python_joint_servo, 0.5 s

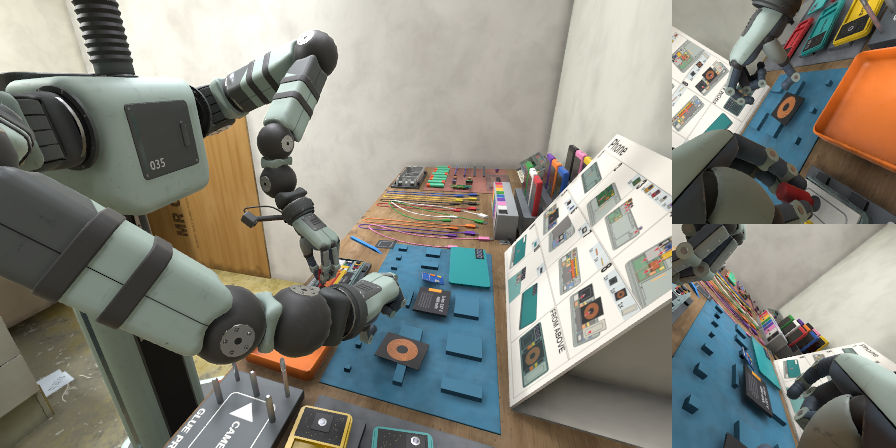R joints 97 40 37 91 -26 -15 -92, 545 -96 58, 22 45 -87, 37 79 50, 28, tips 13 11 91, 13 68 92, 6 37 62, -8 34 55. L joints 113 6 50 126 44 43 -3, 412 -3 56, 7 -6 -100, -92 39 -9, 4, tips 13 -30 104, 20 -47 106, 6 -46 104, -9 -36 47. Torso joints 720. Base. Camera 614 -508 381, -29 88 -38, 95 29 -6
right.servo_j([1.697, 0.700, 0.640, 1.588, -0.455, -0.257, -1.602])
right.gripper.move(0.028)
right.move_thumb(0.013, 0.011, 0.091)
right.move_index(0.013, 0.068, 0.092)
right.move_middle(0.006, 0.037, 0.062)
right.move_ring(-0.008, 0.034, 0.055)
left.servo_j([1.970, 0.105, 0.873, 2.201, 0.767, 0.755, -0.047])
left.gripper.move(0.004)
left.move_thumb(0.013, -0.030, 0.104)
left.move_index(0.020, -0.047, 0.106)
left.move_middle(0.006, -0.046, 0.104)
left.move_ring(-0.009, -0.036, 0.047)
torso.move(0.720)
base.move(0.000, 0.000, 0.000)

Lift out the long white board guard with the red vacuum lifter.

right.gripper.move(0.029)
left.servo_j([1.938, 0.125, 0.841, 2.184, 0.695, 0.785, -0.147])
left.gripper.move(0.000)
left.move_thumb(0.014, -0.041, 0.100)
left.move_index(0.018, -0.039, 0.102)
left.move_middle(0.005, -0.042, 0.103)
left.move_ring(-0.009, -0.035, 0.048)
